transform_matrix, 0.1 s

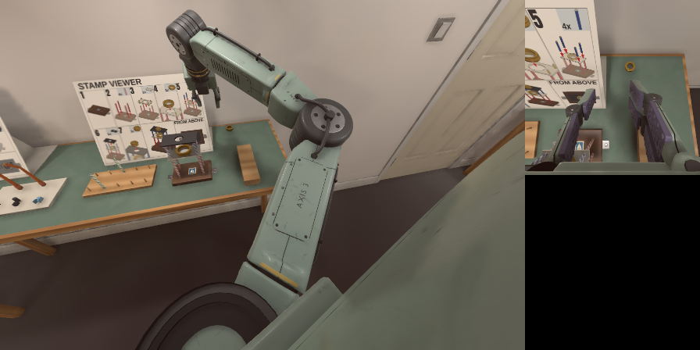R 852 -240 213, 49 -19 -85, -37 -93 0, 50. Base. Camera 221 -44 515, 56 -38 -74, -56 -83 0
matrix: 0.792 -0.372 0.485 0.852 -0.319 -0.928 -0.191 -0.240 0.521 -0.004 -0.853 0.213; gripper: 0.050
base: 0.000 0.000 0.000

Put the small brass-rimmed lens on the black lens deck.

matrix: 0.828 -0.372 0.420 0.876 -0.333 -0.928 -0.165 -0.279 0.451 -0.003 -0.893 0.189
